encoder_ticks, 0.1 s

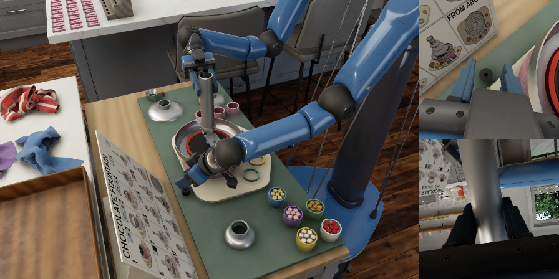R joints -1 19 93 71 -91 -67, 564 4 307, 9 95 -30, -100 10 0, 41. L joints 1 26 59 36 -62 -62, 683 113 85, 42 -51 -75, -77 -64 0, 41. Torso joints 687. Base. Camera 845 814 835, -25 -72 -64, -93 36 -3
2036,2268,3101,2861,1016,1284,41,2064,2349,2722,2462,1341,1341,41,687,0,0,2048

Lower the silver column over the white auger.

2036,2260,3072,2858,1028,1251,31,2064,2348,2723,2462,1341,1341,41,687,0,0,2048
